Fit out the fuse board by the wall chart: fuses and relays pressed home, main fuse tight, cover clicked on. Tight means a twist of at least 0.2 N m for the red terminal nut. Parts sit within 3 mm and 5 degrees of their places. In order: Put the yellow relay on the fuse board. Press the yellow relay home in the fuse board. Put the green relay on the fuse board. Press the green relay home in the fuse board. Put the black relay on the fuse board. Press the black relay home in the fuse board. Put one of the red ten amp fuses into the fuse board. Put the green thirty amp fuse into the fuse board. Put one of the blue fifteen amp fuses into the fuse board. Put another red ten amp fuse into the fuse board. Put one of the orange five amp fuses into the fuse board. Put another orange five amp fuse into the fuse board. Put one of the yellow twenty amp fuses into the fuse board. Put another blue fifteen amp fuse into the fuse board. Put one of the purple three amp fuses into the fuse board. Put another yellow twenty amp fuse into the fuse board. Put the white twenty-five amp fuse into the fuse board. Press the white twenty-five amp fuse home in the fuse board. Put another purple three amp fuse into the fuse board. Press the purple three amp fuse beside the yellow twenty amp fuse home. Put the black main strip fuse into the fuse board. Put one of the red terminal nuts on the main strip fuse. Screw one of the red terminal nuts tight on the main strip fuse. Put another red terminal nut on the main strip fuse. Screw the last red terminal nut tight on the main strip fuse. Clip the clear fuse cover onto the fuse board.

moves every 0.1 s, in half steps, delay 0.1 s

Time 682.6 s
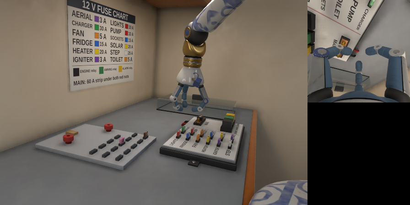C512 R528544438496600507410494543036t500474632i523513633m478513632e568445371

R384500461496498499500
R382500460496498499500
R382500460496500499500
R382500460496500499500
R384500461496498499500
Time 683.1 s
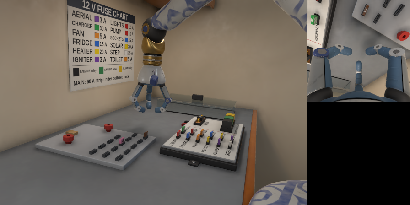C512 R496544427499600503409497542036t500474632i523513633m477514632e551453371

R393506463
R409514468498498500500
R435522478
R466530489
R489524496
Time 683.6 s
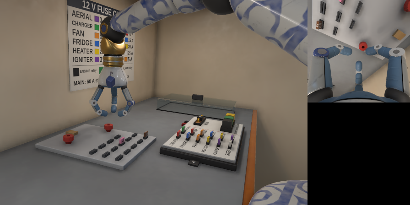C512 R471547417500600500409500541036t500474632i523513633m477514632e535467370

R498512500500500500500
hold
hold
hold
R500512500
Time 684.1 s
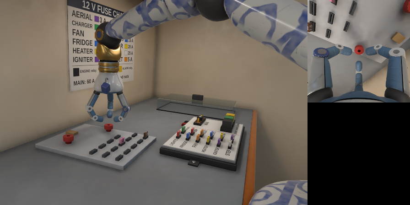C512 R469550417500600500409500541036t500474632i523513633m477514632e533469371

R498524500t500503500i497499500m502498500
R498528500t500505500i496497500m504497500
R500524500t500505500i496497500
R500514500t500504500i496497500m504498500
Rt500503500i495498500m504498500
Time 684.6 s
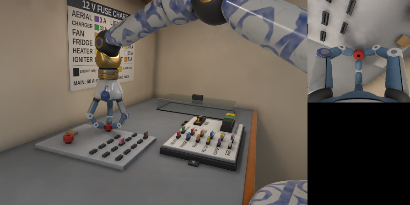C512 R469556417500600500409500541028t500479632i519511633m481511632e533471371

Rt500503500i495498500m504498500
Rt500503500i495498500m504498500
Rt500500499i497498498m503498498
Rt500504497i492495494m508496495
Rt500508494i488493490m512493491
Rt500509494i487493490m513493491
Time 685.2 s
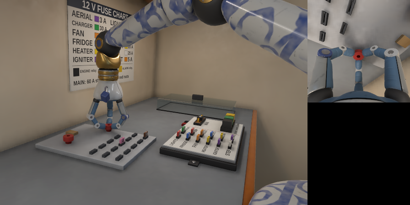C512 R469556417500600500409500541021t500480632i516508633m484509632e532471371

Ri488494492m512493492
hold
hold
R500484500
R504468501500498500500
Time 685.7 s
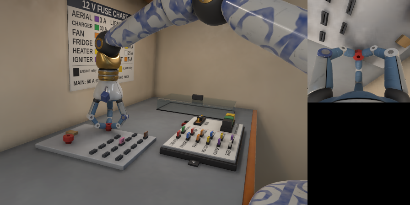C512 R469556417500600500409500541020t500481631i515508632m485509632e532471371

R516454503500490500500
R535448509500476500500
R564454518498452500500
R591466524498432500500
R607482527498422500500e582448518
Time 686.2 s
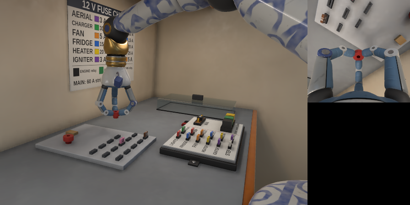C512 R476545419500600500403500522020t500481631i515508632m485509632e539463371

R611492528500418498500e584458518
R610498530500416498500e579464515
R610500530498416498500
R610500530498416498500
R611500528498416498500
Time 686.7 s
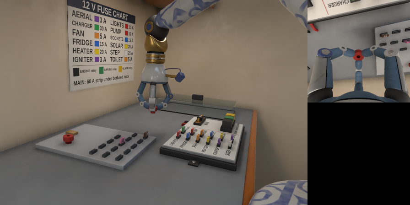C512 R505543427500600500414500449020t500481631i515508632m485509632e561451375

R611498528500416500500
R609498527500418500500
R597500527498428498500
R577504521498442498500
R548512512500462498500
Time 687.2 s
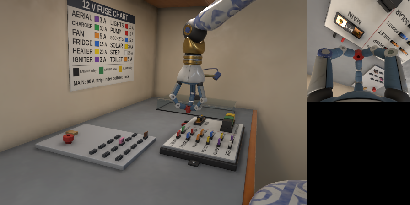C512 R534543434500600500471500404020t500481631i515508632m485509632e580447376

R525518505500480498500
R510514502
R502506502500498500500
R500500500
Rt500508496m511492492
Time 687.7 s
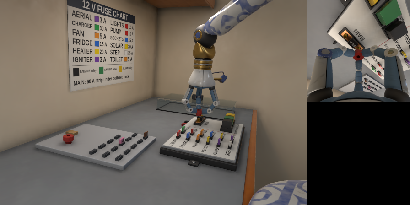C512 R541546436500600500490500401020t500481631i515508632m485509632e585447377

hold
R500500500500496500500
R500500500500492500500
R500500500500492500500
R500500500500492500500
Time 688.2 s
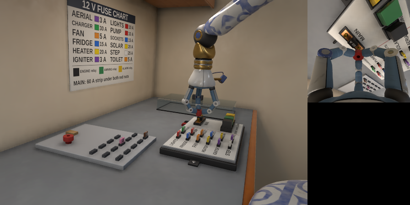C512 R541546436500600500493500400020t500481632i515508632m484509632e585447377

R500502500500490500500
R500502500500490500500
R500500500500492500500
R500500500500492500500
R500502500500490500500
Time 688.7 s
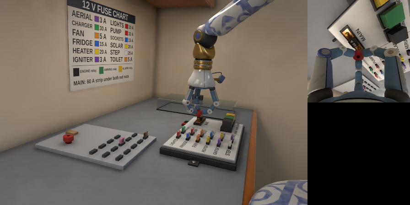C512 R541546436500600500501500400020t500481632i515508632m484509632e585448378

R500502500500490500500
R500500500500490500500
R500500500500490500500
R502502500500492500500
R502502500500492500500
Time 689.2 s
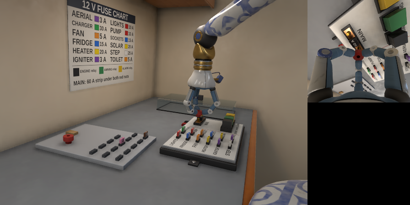C512 R541546436500600500510500401020t500481632i515508632m484509632e586448378

R500500498500490500500
R500500498500490500500
R500500500500492500500
R500502500500492500500
R500500500500490500500
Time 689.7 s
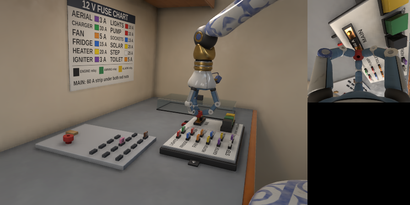C512 R541547436500600500519500402020t500481632i515508632m484509632e587448378

R500500500500490500500
R500500500500492500500
R500502500500492500500
R500502500500490500500
R500502500500490500500
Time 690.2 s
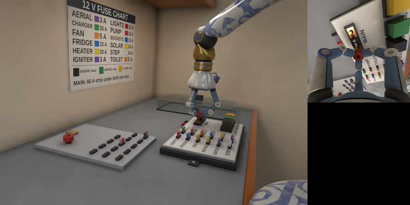C512 R541547436500600500527500404020t500481632i515508632m484509632e587449379

R500502500500492500500
R500506500500494500500
R500510500
R500514500
Rt500508495m510491492
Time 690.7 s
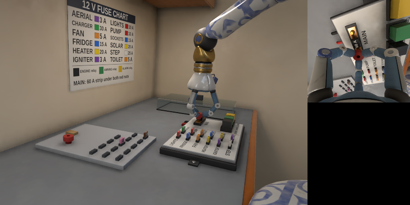C512 R541549436500600500533500406020t500481632i515508632m484509632e587450380

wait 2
R500502500t500504498i493497497m505496497
Rt500500501i499500500m501500500
R498500500502494498500t500499500i501500500m499500500
R498498500505486497500t500498500i501501500m499501500
R498498498507482497500t500498500i502501500m498501500
